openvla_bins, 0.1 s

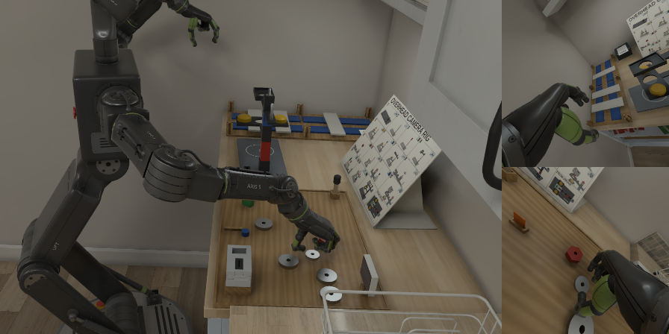R 163 219 1258, -5 89 46, 99 0 12, 29, tips 16 17 107, 16 77 108, 6 44 75, -9 40 66, -22 39 59. L -168 -459 1776, 10 85 52, -93 27 -26, 60, tips 15 -10 124, 24 -84 126, 6 -85 126, -10 -40 66, -21 -39 59. Base. Camera 1667, 5 -89 -46

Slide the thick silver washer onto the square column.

128 130 129 126 130 129 76 128 128 128 128 128 128 128 128 128 128 128 128 128 128 128 128 128 128 128 128 128 158 128 128 128 128 128 128 128 128 128 128 128 128 128 128 128 128 128 128
